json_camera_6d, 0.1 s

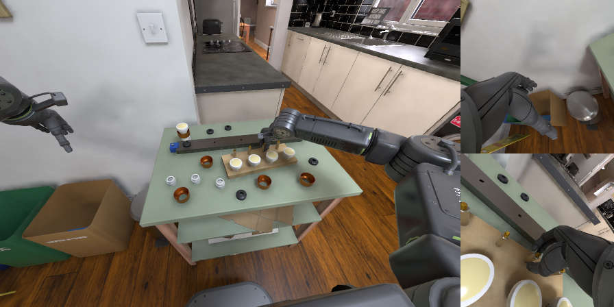R 145 -32 654, 0 71 70, -16 -69 70, 21, tips 13 22 104, 20 56 105, 5 56 105, -8 34 56, -17 33 50. L -447 -40 423, 0 71 70, 61 56 -57, 81, tips 13 10 103, 18 -89 104, 3 -90 105, -11 -90 102, -24 -88 86. Base. Head -9 44. Camera 490, 0 -71 -70
{"right": {"position": [0.145, -0.032, 0.654], "rotation": [-0.988, 0.110, -0.111, -0.156, -0.693, 0.704], "gripper": 0.021, "thumb": [0.013, 0.022, 0.104], "index": [0.020, 0.056, 0.105], "middle": [0.005, 0.056, 0.105], "ring": [-0.008, 0.034, 0.056], "little": [-0.017, 0.033, 0.050]}, "left": {"position": [-0.447, -0.040, 0.423], "rotation": [0.796, -0.426, 0.430, 0.605, 0.560, -0.566], "gripper": 0.081, "thumb": [0.013, 0.010, 0.103], "index": [0.018, -0.089, 0.104], "middle": [0.003, -0.090, 0.105], "ring": [-0.011, -0.090, 0.102], "little": [-0.024, -0.088, 0.086]}, "base": [0.000, 0.000, 0.000], "head": [-0.152, 0.776]}

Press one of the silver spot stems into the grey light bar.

{"right": {"position": [0.145, -0.025, 0.660], "rotation": [-0.988, 0.110, -0.111, -0.156, -0.693, 0.703], "gripper": 0.021, "thumb": [0.013, 0.023, 0.105], "index": [0.020, 0.057, 0.105], "middle": [0.005, 0.057, 0.105], "ring": [-0.008, 0.034, 0.056], "little": [-0.017, 0.033, 0.050]}, "left": {"position": [-0.447, -0.040, 0.423], "rotation": [0.796, -0.426, 0.430, 0.605, 0.560, -0.566], "gripper": 0.081, "thumb": [0.013, 0.010, 0.103], "index": [0.018, -0.089, 0.104], "middle": [0.003, -0.090, 0.105], "ring": [-0.011, -0.090, 0.102], "little": [-0.024, -0.088, 0.086]}, "base": [0.000, 0.000, 0.000], "head": [-0.154, 0.776]}
